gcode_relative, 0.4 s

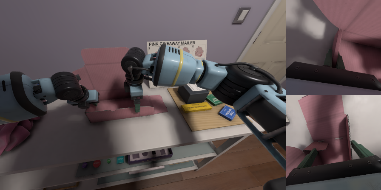R 580 -35 71, 16 0 -99, -99 -1 -16, 110. L 624 186 35, 48 -1 -88, 0 -100 1, 10. Base. Head -9 40. Camera 232 -14 394, 76 -12 -64, -16 -99 0

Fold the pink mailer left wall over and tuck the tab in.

T1 G91 G1 X0.1 Y0.2 Z0.3 A0.0 B0.0 C0.0 S110.0
T2 G91 G1 X-0.9 Y-0.8 Z-25.6 A0.1 B-0.5 C-0.1 S8.4
